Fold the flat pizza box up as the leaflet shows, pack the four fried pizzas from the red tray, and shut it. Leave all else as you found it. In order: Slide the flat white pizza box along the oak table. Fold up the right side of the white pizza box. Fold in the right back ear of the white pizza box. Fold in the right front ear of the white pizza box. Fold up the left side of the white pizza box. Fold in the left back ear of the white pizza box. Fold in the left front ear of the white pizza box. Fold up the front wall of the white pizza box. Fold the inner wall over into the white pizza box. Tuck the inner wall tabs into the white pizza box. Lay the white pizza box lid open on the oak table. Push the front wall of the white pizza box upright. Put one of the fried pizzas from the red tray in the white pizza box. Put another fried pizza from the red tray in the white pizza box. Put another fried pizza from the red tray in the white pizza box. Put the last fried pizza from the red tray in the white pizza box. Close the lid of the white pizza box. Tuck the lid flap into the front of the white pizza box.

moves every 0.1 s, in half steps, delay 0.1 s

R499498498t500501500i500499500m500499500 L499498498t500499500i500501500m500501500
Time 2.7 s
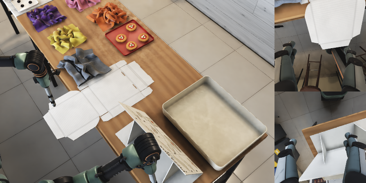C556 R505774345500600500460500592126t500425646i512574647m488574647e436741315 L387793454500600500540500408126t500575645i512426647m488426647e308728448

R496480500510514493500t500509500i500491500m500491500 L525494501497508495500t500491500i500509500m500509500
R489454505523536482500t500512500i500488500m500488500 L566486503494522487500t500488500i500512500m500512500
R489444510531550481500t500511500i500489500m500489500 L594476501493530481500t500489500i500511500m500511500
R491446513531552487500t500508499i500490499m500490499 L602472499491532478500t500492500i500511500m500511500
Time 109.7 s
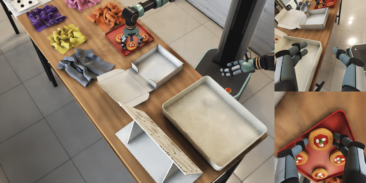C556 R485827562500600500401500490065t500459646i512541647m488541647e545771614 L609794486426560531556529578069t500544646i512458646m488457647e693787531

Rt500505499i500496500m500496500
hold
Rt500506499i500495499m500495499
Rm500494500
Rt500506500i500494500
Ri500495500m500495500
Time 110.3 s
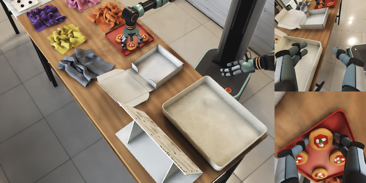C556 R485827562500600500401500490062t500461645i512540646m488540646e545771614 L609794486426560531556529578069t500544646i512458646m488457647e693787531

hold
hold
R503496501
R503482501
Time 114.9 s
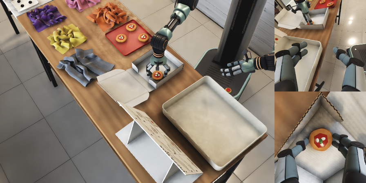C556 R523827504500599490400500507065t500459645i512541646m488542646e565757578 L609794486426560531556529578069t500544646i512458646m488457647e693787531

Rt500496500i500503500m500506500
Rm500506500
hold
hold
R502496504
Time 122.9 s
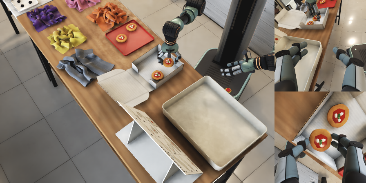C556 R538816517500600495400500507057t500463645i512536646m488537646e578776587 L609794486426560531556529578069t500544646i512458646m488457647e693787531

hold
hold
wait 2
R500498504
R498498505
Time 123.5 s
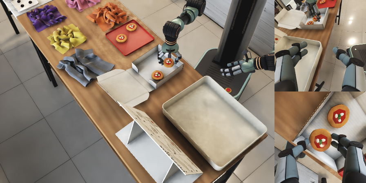C556 R538816518500600495400500507056t500463645i512536646m488537646e578777587 L609794486426560531556529578069t500544646i512458646m488457647e693787531

hold
hold
hold
R501524502
R501548502
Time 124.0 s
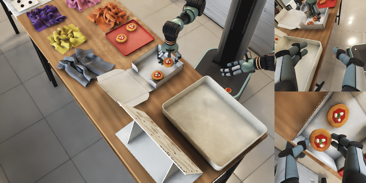C556 R538816518500600495400500507056t500464645i512536646m488537646e578777587 L609794486426560531556529578069t500544646i512458646m488457647e693787531

R501548502
R500534500t500504500i500497500m500496500
R501522502t500501500i500499500m500499500
R502510504t500499500i500501500m500501500
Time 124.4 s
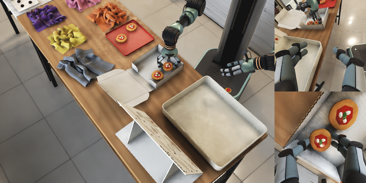C556 R538826518500600495400500507056t500464645i512536646m488537646e579778589 L609794486426560531556529578069t500544646i512458646m488457647e693787531

R502502504t500498500i500502500m500502500
Rt500498500i500503500m500502500
Ri500502500m500502500
Rt500497500i500504500m500504500
Rm500505500
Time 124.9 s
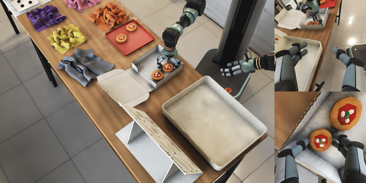C556 R538827518500600495400500507063t500460645i512540646m488541646e579778589 L609794486426560531556529578069t500544646i512458646m488457647e693787531

hold
Rm500503500
Rt500496500i500502500m500503500
Ri500502500
Ri500502500
hold
R501496502
R501484502
R501466502m500499500
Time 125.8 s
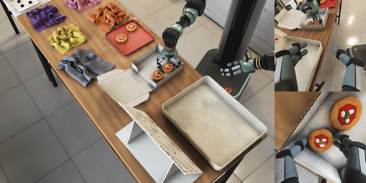C556 R538827518500600495400500507072t500455645i512543646m488545646e579778589 L609794486426560531556529578069t500544646i512458646m488457647e693787531

R501444502
R495432507i500501500
R467442529502500499500
R439460554t500499500
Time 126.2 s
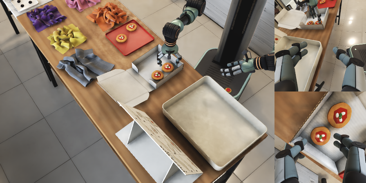C556 R538817518499600494400500507072t500455645i512543646m488545646e578777588 L609794486426560531556529578069t500544646i512458646m488457647e693787531

R424474568502500499500
R421480572502500499500i500501500m500500501
R420488574
R421494572503500501500
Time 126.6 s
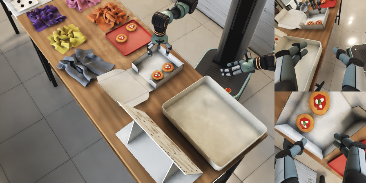C556 R520810533500600496400500507073t500454645i512544646m488545646e563777599 L609794486426560531556529578069t500544646i512458646m488457647e693787531

R420496572
R420498572t500499500i500501501m500501500
R420500574502500499500
R421498572t500499500i500501500
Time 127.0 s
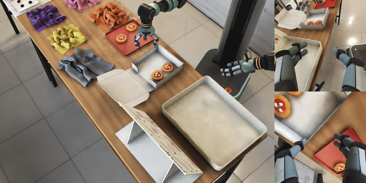C556 R505810547500600497400500507074t500454645i512545646m488545647e553775607 L609794486426560531556529578069t500544646i512458646m488457647e693787531

R426500567t500499500
R432506562503500501500
R439512558
R445514551t500499500i500501500m500501500
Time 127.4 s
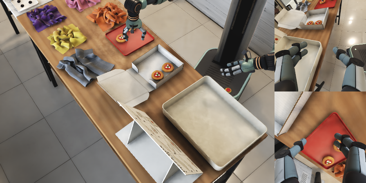C556 R488811561500600499400500507075t500453645i512546646m488545647e544770617 L609794486426560531556529578069t500544646i512458646m488457647e693787531

R448516548
R448518548
R452516548503500501500
R458514542
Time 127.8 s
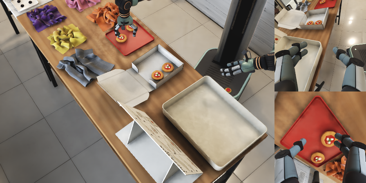C556 R476815572500600499400501507077t500453645i512546646m488546647e538765621 L609794486426560531556529578069t500544646i512458646m488457647e693787531

R473508527
R486502513
hold
hold
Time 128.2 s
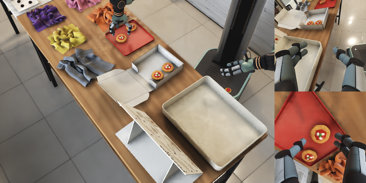C556 R469817578501600500400501507077t500452645i512546646m488546647e536762621 L609794486426560531556529578069t500544646i512458646m488457647e693787531

hold
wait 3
R504496500
R506496499
hold
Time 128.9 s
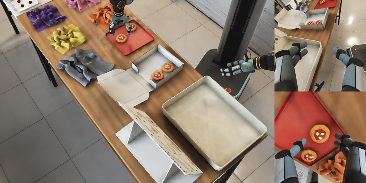C556 R469817578500600500400500507077t500452645i512546646m488546647e536762622 L609794486426560531556529578069t500544646i512458646m488457647e693787531

hold
hold
R505522497
R507544497
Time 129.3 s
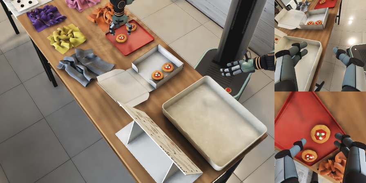C556 R469818578500600500400500507077t500452645i512546646m488546647e536762622 L609794486426560531556529578069t500544646i512458646m488457647e693787531

R507546497
R504534498
R503518501
hold
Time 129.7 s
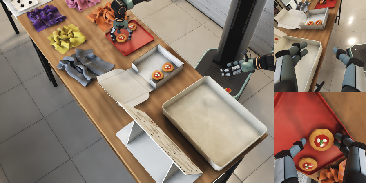C556 R470827577500600500400500507077t500452645i512546646m488546647e537763619 L609794486426560531556529578069t500544646i512458646m488457647e693787531

Rm500501500
Ri500499500m500499500
Rt500504500i500497500m500497500
Rt500506500i500495500m500495500
Rt500506500
Rt500504500i500496500m500495500
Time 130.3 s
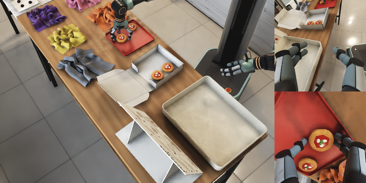C556 R470827577500600500400500507072t500455645i512544646m488545647e538763619 L609794486426560531556529578069t500544646i512458646m488457647e693787531

Rt500505500i500495500m500494500
Rm500495500
Rt500505500i500495500m500495500
Rt500505500i500495500m500494500
Ri500495500
Rt500505500i500495500m500494500
Rt500505499i500495500
Ri500495500m500494500
hold
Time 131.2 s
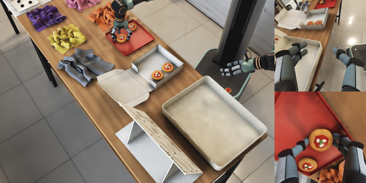C556 R470827577500600500400500507062t500461646i512539647m488540647e538763619 L609794486426560531556529578069t500544646i512458646m488457647e692787531

R503496501
R503480501
R505458497t500506499i500495499
R516436483
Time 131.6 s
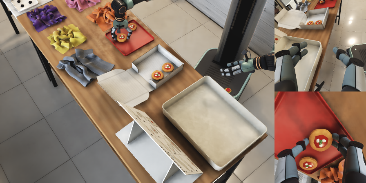C556 R470825577500600500400500507060t500461645i512538647m488539647e537763620 L609794486426560531556529578069t500544646i512458646m488457647e693787531

R529424464
R545438441
R553458425
R562474412
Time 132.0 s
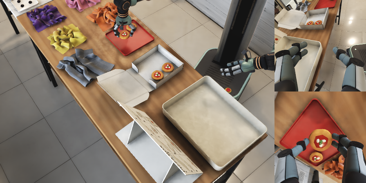C556 R477812567500600500400500507059t500462645i512537646m488538647e538764618 L609794487426560531556529578069t500544646i512458646m488457647e693787531

R560484413t500506500i500496500m500495499
R564492411
R563496414
R563498414
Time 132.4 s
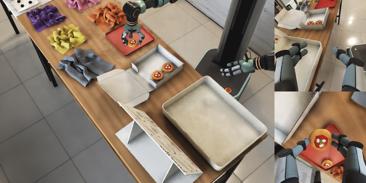C556 R490809548500600500400500507058t500463645i512537646m488537647e545765604 L609794486426560531556529578069t500544646i512458646m488457647e692787531

R564498411
R561506415
R559516416
R547522437
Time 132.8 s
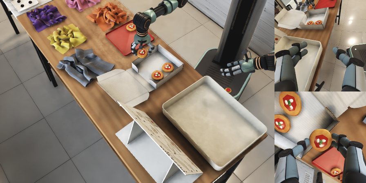C556 R505811526500600501400500507057t500463646i512537646m488537646e555760587 L609794486426560531556529578069t500544646i512458646m488457647e693787531

R533524457
R518518478t500506499i500495500m500495500
R511512490
R505504497
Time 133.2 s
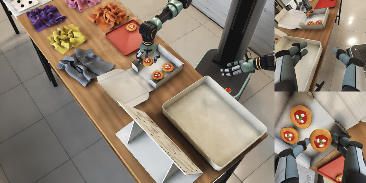C556 R509816519500600501400500507056t500463645i512536647m488537647e558757583 L609794486426560531556529578069t500544646i512458646m488457647e693787531

hold
hold
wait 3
R500498504
hold
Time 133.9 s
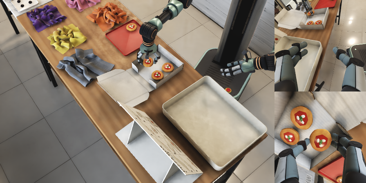C556 R510816519500600500400500507055t500464645i512536647m488536647e558757583 L609794486426560531556529578069t500544646i512458646m488457647e693787531

hold
R502496504
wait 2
R502524504
R502546504
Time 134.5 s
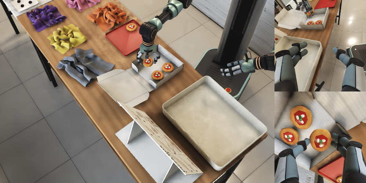C556 R509816519500600500400500507055t500464645i512536647m488536647e558757583 L609794486426560531556529578069t500544646i512458646m488457647e693787531

R502546504
R501534502t500504500i500497500m500497500
R504522503t500501500i500499500m500499500
R504510503t500499500i500501500m500501500
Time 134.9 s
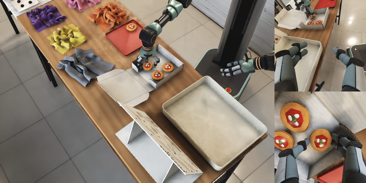C556 R509826519500600501400500507055t500464645i512536647m488536647e557756582 L609794486426560531556529578069t500544646i512458646m488457647e693787531

Rt500498500i500502500m500502500
Rt500497500i500503500m500503500
Rt500498500
Rt500497500i500505500m500505500
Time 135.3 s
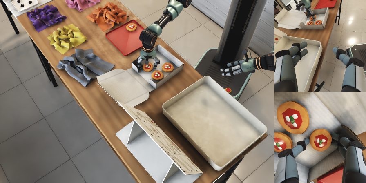C556 R509827519500600500400500507061t500460646i512538647m488538647e557755581 L609794486426560531556529578069t500544646i512458646m488457647e693787531

Rt500497500i500505500m500505500
Ri500505500m500505500
Ri500504500
Rt500497500i500506500m500505500
hold
Rm500504500
R502488504
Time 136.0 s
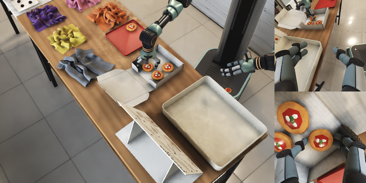C556 R509827519500600500400500507073t500456646i512546647m488545647e557755581 L609794486426560531556529578069t500544646i512458646m488457647e693787531

R502472504
R502452504i500498500m500498500
R500440509
R492442535500498500500i500497500
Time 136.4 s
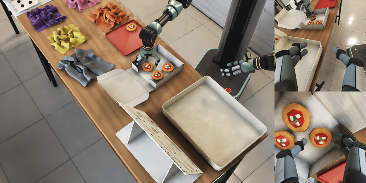C556 R509822519500600500400500507074t500455646i512547647m488547647e558757582 L609794486426560531556529578069t500544646i512458646m488457647e693787531

R484450563500496500500t500499500i500499500
R478464584500494500500
R473472595500492500500t500499500
R472484603500490500500t500499500
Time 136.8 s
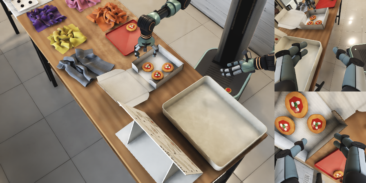C556 R505811533499600500400499503073t500455646i512545647m488545647e555769596 L609794486426560531556529578069t500544646i512458646m488457647e693787531

R470494603500490500500t500499500i500501500m500501500
R472498603501490497500
R472498603501492497500t500499500
R471498601500492500500
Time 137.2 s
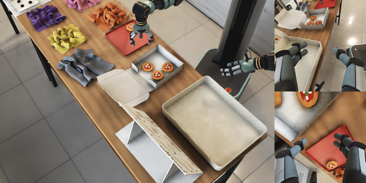C556 R499809553500600500400500497074t500454646i512545647m488545647e550774611 L609794486426560531556529578069t500544646i512458646m488457647e693787531

R471500601500492500500t500499500i500501500
R473502595500492500500
R475504590500492500500
R478510582502492499500
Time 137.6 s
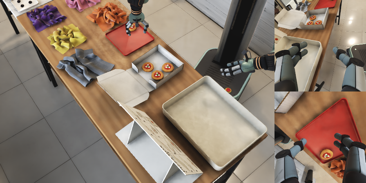C556 R493810574500600499400500490075t500453646i512546647m488545647e543773633 L609794486426560531556529578069t500544646i512458646m488457647e693787531

R479516572502494499500t500499500i500501500m500501500
R480520570500494500500
R483518566500494500500
R485514561500494500500
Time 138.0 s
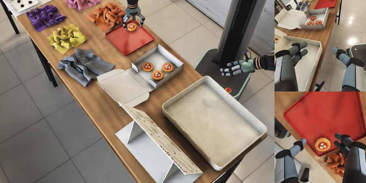C556 R488814591500600500401500485076t500453646i512546647m488546647e540768650 L609794486426560531556529578069t500544646i512458646m488457647e693787531

R487512551
R492508535500498500500
R497504521500498500500
R499500512
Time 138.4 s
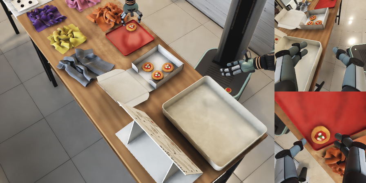C556 R485817602500600500402500482077t500453646i512546647m488546647e539763660 L609794486426560531556529578069t500544646i512458646m488457647e692787531

hold
hold
R503498501
hold
R503498501
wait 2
R504498500
